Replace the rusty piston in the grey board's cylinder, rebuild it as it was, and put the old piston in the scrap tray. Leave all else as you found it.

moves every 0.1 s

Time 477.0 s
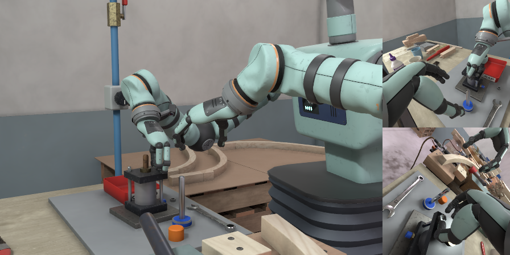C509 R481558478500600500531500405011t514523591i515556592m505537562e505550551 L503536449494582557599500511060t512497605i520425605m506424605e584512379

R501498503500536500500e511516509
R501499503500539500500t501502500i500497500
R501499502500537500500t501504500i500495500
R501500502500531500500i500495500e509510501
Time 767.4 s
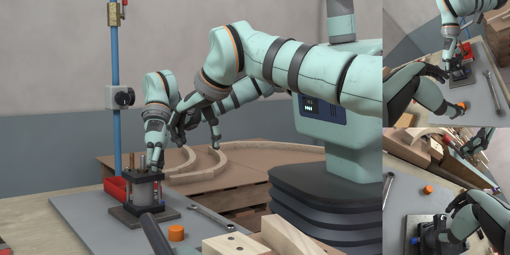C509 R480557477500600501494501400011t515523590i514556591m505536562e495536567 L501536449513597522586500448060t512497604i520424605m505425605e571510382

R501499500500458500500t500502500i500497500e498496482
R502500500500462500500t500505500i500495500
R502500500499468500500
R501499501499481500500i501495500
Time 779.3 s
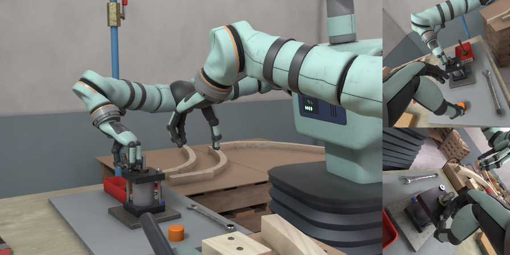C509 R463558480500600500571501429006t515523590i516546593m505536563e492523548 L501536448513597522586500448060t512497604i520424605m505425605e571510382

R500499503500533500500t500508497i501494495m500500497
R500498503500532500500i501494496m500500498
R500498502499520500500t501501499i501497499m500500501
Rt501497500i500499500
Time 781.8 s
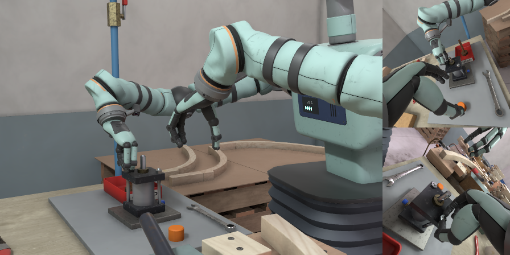C509 R463558480500600500549500413005t514523591i515546592m505536562e492527556 L501536448513597522586500448060t512497604i520424605m505425605e571510382

R500499503500532500500t501509497i502493495m500500497
R500498502500539500500t501509497i502492495
R501498502500537500500t501506497i501493496
R502498501499523500500t501502499i500497498m500500501
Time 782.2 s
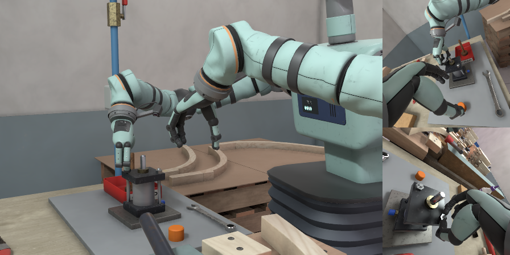C509 R462558480500600501495501400004t513525591i517547592m505536560e492529567 L501536449513597522586500448060t512497604i520424605m505425605e571510382

Rt501499500i499500500m500500502
Rt501498500i499501500
Rt501497501i499502500
R501499501t501496501i500503500
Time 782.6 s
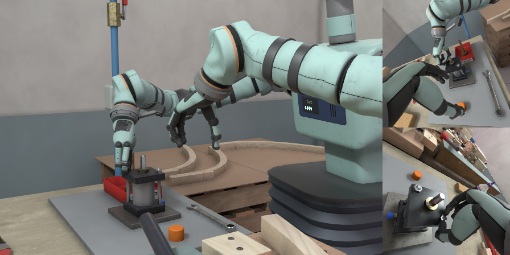C509 R463558480500600500492500400007t513523591i516549592m505536561e492529568 L501536449513597522586500448060t512497604i520424605m505425605e571510382

Rt500495499i499504499
hold
Rt500500499i498505499
Rt501503500i499504500m500500501
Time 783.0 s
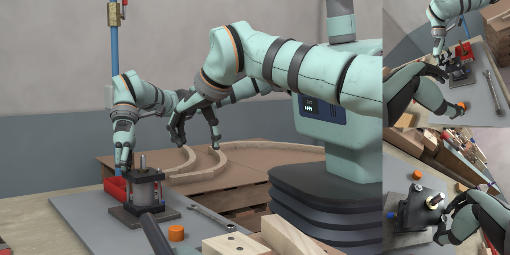C509 R463558480500600500492500400013t513520590i515554591m505536561e492530569 L501536449513597522586500448060t512497604i520424605m505425605e571510382

R501498501500498500500t501504500
R501498500500489500500
R501497500500479500500
R501498500500475500500
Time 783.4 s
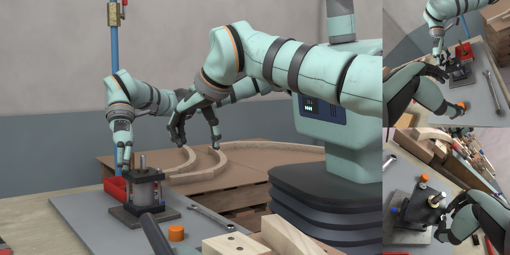C509 R463558480500600500514500401010t514523590i515556592m505536562e492529566 L501536449513597522586500448060t512497604i520424605m505425605e571510382

R502499501500476500500
R502499501500485500500
R501499501500494500500
hold
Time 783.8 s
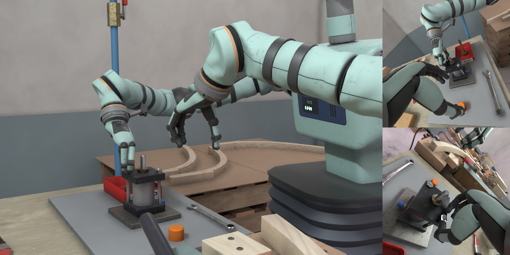C509 R463558480500600500533500405010t514523590i515556592m505536562e492528561 L501536449513597522586500448060t512497604i520424605m505425605e571510382

R501498501
Rt500502500i500497500
Rt500505500i500495500
R501499501500499500500
Rt500499500i500495500
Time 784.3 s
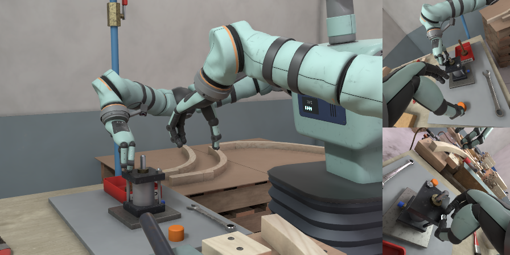C509 R463558480500600500533500406006t514525590i515552592m505536562e492528561 L501536449513597522586500448060t512497604i520424605m505425605e571510382

R501498501i500495500
Ri500495500
Ri500495500
Rt500501500i500499499
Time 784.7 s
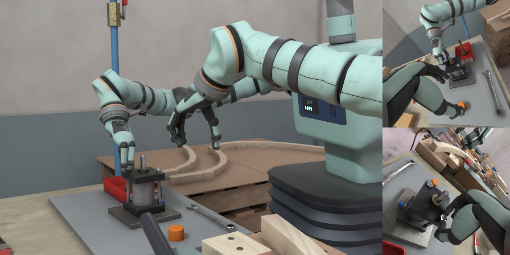C509 R463558480500600500533500406006t514523590i515547592m506536562e492528561 L501536449513597522586500448060t512497604i520424605m505425605e571510382

R501499502500503501500t501505498i501496497m500500499
R500499502500517501500t501508497i501493495m500500497
R500499502500532500500t501509496i502492495
R500498502500539500500t501509497i502490495m500500497e502506520
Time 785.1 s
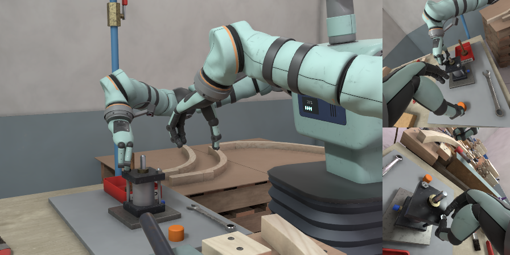C509 R462558480500600501509501400004t514526590i515547592m506536560e492528566 L501536449513597522586500448060t512497604i520424605m505425605e571510382

R501498502499537500500t501506497i501493496
R501499501499523500500t501502499i499497498m500500501
Rt501499499i499500499
Rt501498500i500501500
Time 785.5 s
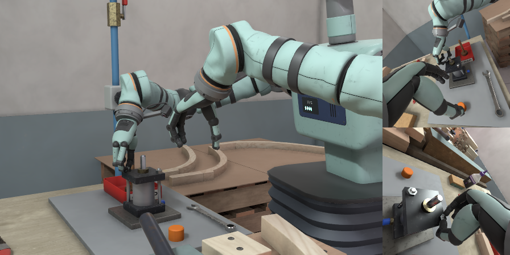C509 R462558481500600500474500404004t513526590i515548592m506536560e492529570 L501536449513597522586500448060t512497604i520424605m505425605e571510382

Rt501497500i500502500
Rt501497500i500503500
Rt500496500i499504500
Rt500497500
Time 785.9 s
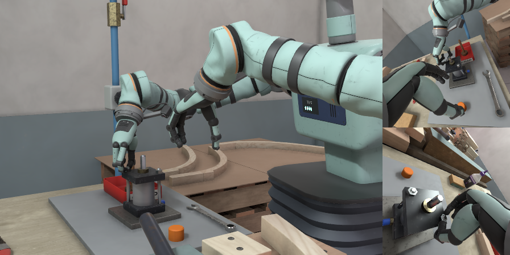C509 R462558480500600500474500403009t514522590i515551592m506536560e492529570 L501536449513597522586500448060t512497604i520424605m505425605e571510382

Rt500499500i499505500m500500501
R501498501t501502500m500500502
R501498501500498500500t501503500
R502498501500484500500
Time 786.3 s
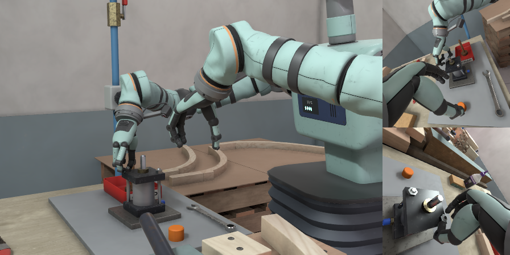C509 R462558480500600500475500403011t514522590i514555592m506536562e492529570 L501536449513597522586500448060t512497604i520424605m505425605e571510382

R502497500500469500500
R501498500500462500500
R501499500499464500500
R501499500499478500500
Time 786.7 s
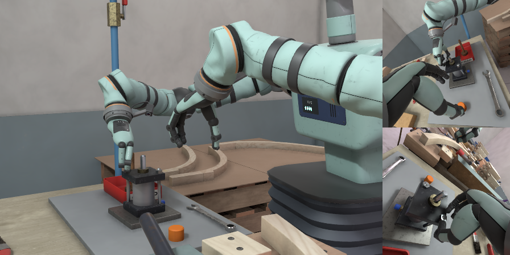C509 R463558480500600501519501402010t514523590i514556592m506536562e492528563 L501536449513597522586500448060t512497604i520424605m505425605e571510382

R501498500500492500500
hold
hold
R501498502500486501500
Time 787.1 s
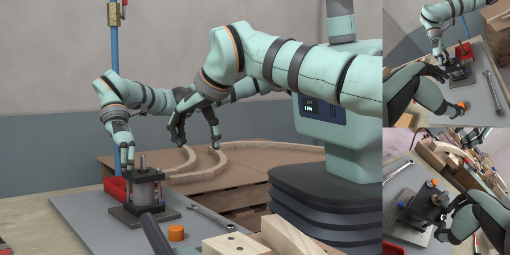C509 R463558480500600500532500405010t514523590i514556592m506536562e492527561 L501536449513597522586500448060t512497604i520424605m505425605e571510382

R502497502500471501500t500503500i500497500
R502498500499465500500t500505500i501495500
R502499500500467500500i501495500
R503499500500479501500i501495500
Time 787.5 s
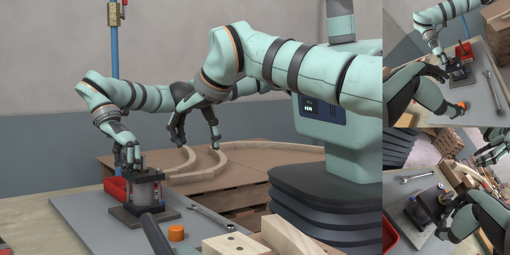C509 R463558480500600500572500431005t514526590i515552592m506536562e492522549 L501536449513597522586500448060t512497604i520424605m505425605e571510382

Rt500497500i500495500
Ri500495500
R501499502501503500500t500499500i500499500
R500499502501514500500t501504499i501498498
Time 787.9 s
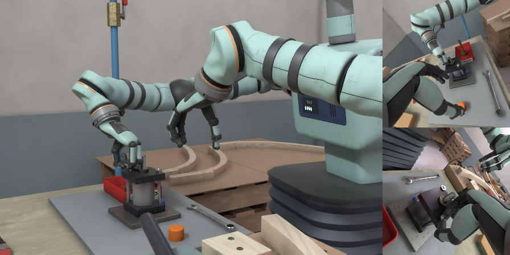C509 R463558480500600500576500435006t514524590i515548592m506536562e492521547 L501536449513597522586500448060t512497604i520424605m505425605e571510382

R500499502500526500500t501508497i501494496m500500498
R500499502499531500500t501510496i502492495m500500497
R501499502499529500500t501507497i501494497m500500498
R501499502500518500500t501502499i500498499m500500501
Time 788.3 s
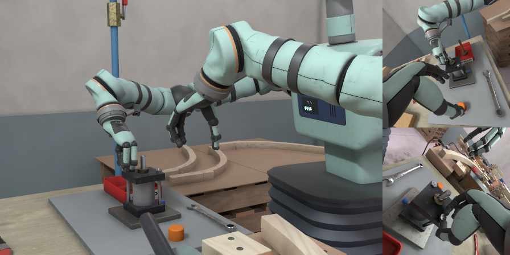C509 R463558480499600500548500412004t513526590i516548591m506536560e491526559 L501536449513597522586500448060t512497604i520424605m505425605e571510382

R502499502500507500500t501499500i499501500m500500502
Rt502497500i500501500m500500502
R501499501t501496500i500502500
Rt501496500i500503500
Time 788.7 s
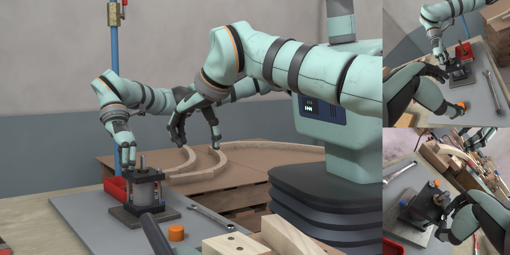C509 R463558480500600500538500407007t514523590i516549591m506536562e492527561 L501536449513597522586500448060t512497604i520424605m505425605e571510382

Rt500497500i500504500
R501498501t500500501i499505500
Rt500502500i499504500
Ri499503500
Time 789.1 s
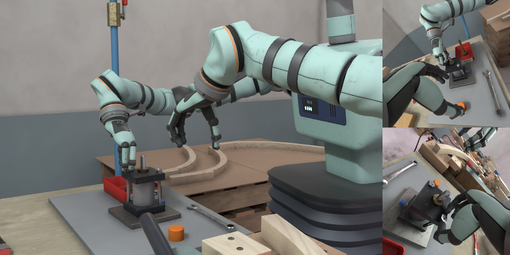C509 R463558480500600500538500407011t514522591i515554591m506536562e492527561 L501536449513597522586500448060t512497604i520424605m505425605e571510382

hold
hold
R501498501500487500500
R502497500500473500500t500502500i500497500
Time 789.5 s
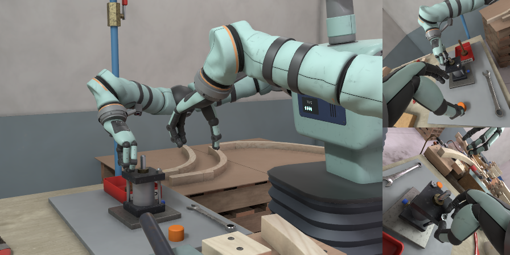C509 R463558481499600500545501411010t514523590i514556591m506536562e491526559 L501536449513597522586500448060t512497604i520424605m505425605e571510382

R502498499499469499500t501505500i501495500
R502500500500471500500
R502499500500482500500t500502500i500495500
R502498501500494500500t500497500i500495500
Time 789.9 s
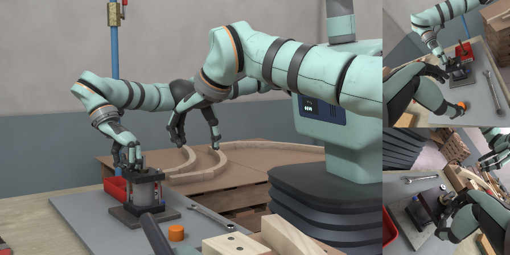C509 R463558480500600500576499435005t515526591i515551592m506536562e492521547 L501536448513597522586500448060t512497604i520424605m505425605e571510382

Ri501495500
R502499502500503501500t500498500i501495500
R501499501500515500500t500502500i500498499
R500499502500527500500t501506498i501496497m500500498
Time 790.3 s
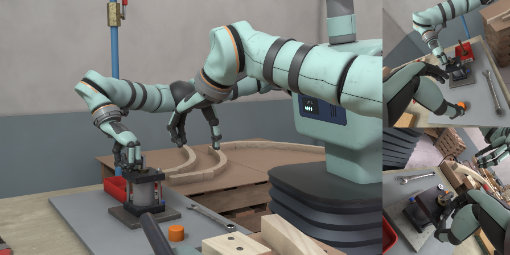C509 R463558480500600500566500425005t514524591i516547592m506536562e492523549 L501536448513597522586500448060t512497604i520424605m505425605e571510382

R499499503500532500500t501510496i501494495m500500497
R500499502500531500500t501507497i501495497m500500498
R501499502500519500500t501501499i500498499m500500501
R502498501499507500500t501498500i500500501
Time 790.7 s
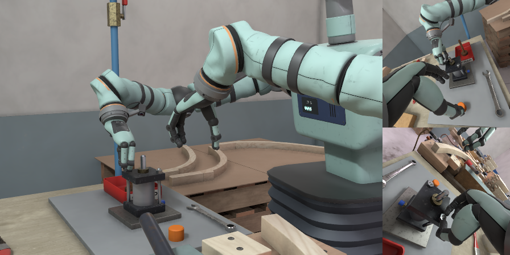C509 R463558480500600500536500407004t513526590i515547591m506536560e491527561 L501536449513597522586500448060t512497604i520424605m505425605e571510382

Rt501496500i500501500m500500502
Rt501496501i500502500
Rt500496501i500503500
Rt500497500i499505500
